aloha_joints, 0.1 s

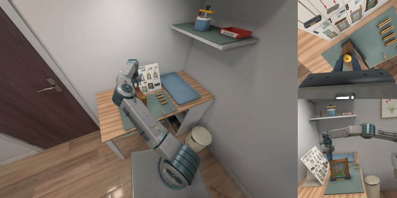R joints -41 72 -70 60 -116 -83 -2, 703 160 210, -1 0 -100, -22 -98 0, 25. Torso joints 601. Camera 1 139 810, 66 -9 -74, -14 -99 0
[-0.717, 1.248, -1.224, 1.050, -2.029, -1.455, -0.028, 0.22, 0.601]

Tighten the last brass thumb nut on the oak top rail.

[-0.730, 1.276, -1.282, 1.056, -1.972, -1.476, 0.441, 0.00, 0.601]
